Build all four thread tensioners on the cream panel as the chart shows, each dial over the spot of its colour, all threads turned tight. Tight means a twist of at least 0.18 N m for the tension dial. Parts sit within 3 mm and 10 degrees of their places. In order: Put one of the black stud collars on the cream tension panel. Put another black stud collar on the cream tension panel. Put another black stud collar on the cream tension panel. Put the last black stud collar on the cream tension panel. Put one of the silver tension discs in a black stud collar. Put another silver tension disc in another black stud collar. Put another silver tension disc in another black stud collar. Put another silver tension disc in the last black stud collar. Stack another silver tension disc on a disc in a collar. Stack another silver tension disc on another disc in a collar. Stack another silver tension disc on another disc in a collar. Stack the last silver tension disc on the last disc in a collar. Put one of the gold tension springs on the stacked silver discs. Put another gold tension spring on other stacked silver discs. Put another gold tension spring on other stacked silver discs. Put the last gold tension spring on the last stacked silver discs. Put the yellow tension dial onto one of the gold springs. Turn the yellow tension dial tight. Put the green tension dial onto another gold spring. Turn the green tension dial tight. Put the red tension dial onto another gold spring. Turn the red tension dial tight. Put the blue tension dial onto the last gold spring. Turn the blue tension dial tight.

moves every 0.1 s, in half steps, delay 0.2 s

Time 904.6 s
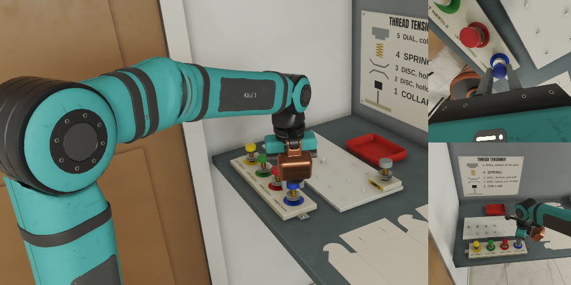C526 R530639462500600500600500492029

hold
hold
hold
hold
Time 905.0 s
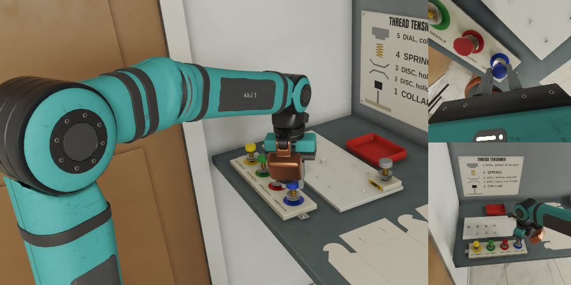C526 R530639462500600500595500470029

R499498498500502500510
R499498498500502500509
hold
hold
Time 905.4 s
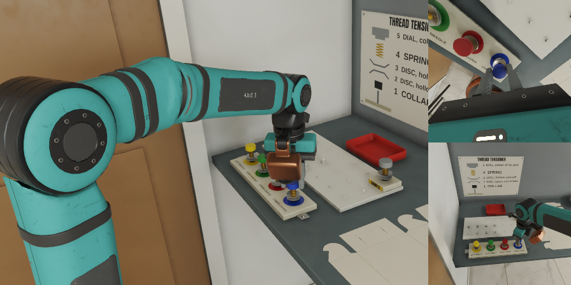C526 R530639462500600500595500469039

R497494499
R497476499
R497452499
R496420506
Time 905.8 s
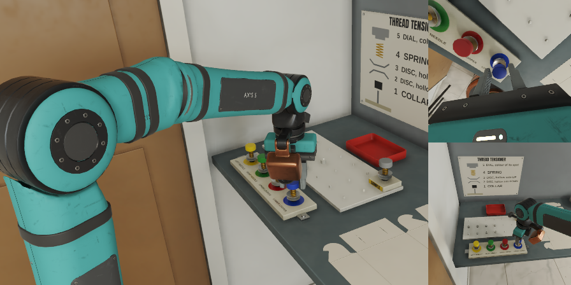C526 R530639462500600500595500468038

R491398518
R485394532
R481402544500500500532
R480424542
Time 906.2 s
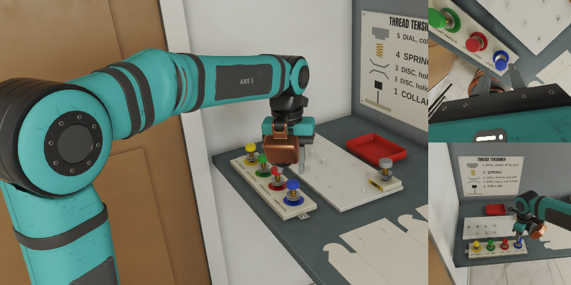C526 R529625464500600500595500468038

R484444533
R490464520
R494478513
hold
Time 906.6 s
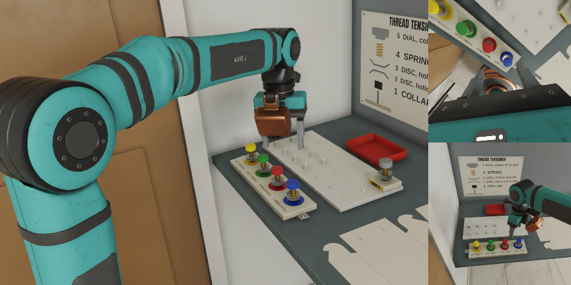C526 R527616470500600500595500468070

R498494501
hold
hold
hold
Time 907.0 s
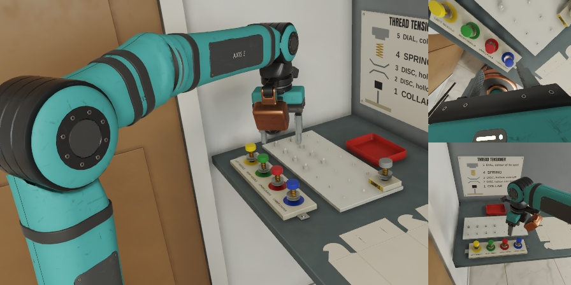C526 R527614471500600500595500468070

hold
hold
hold
hold
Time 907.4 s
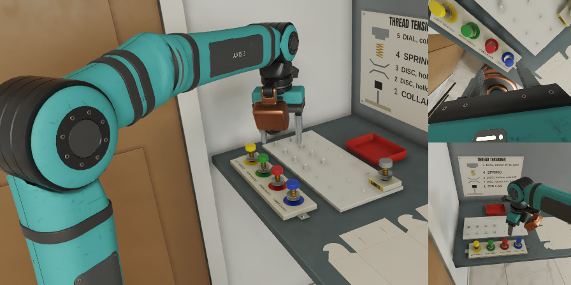C526 R527614471500600500595500468070

hold
hold
hold
hold
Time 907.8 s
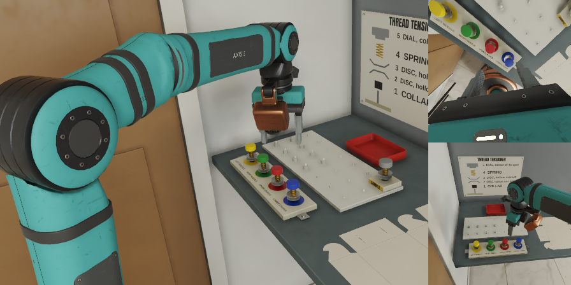C526 R527614471500600500595500468070

done
